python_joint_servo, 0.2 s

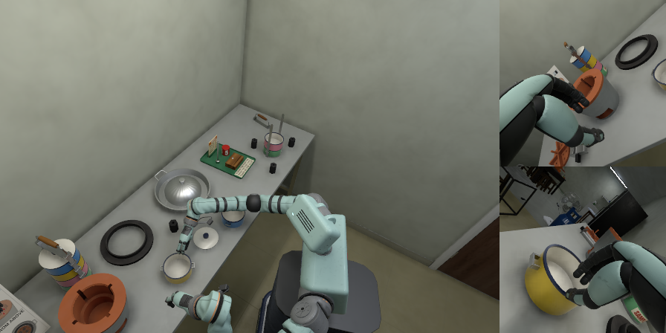R joints 72 26 -28 66 110 -78 -26, 640 -1 87, 6 34 -94, 18 92 34, 17, tips 13 24 104, 18 54 105, 3 54 105. L joints 66 65 5 115 118 -136 81, 523 301 322, 18 -3 -98, -97 16 -18, 37, tips 13 -14 105, 18 -64 106, 3 -64 105. Torso joints 150. Base. Camera 327 609 1312, 7 -70 -71, -98 -19 8
right.servo_j([1.259, 0.458, -0.490, 1.150, 1.922, -1.368, -0.451])
right.gripper.move(0.017)
right.move_thumb(0.013, 0.024, 0.104)
right.move_index(0.018, 0.054, 0.105)
right.move_middle(0.003, 0.054, 0.105)
left.servo_j([1.159, 1.129, 0.091, 2.002, 2.064, -2.379, 1.417])
left.gripper.move(0.037)
left.move_thumb(0.013, -0.014, 0.105)
left.move_index(0.018, -0.064, 0.106)
left.move_middle(0.003, -0.064, 0.105)
torso.move(0.150)
base.move(0.000, 0.000, 0.000)

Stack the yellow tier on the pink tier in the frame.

right.servo_j([1.255, 0.456, -0.490, 1.148, 1.919, -1.366, -0.455])
right.move_thumb(0.013, 0.025, 0.105)
right.move_middle(0.003, 0.054, 0.106)
base.move(0.000, 0.000, 0.001)
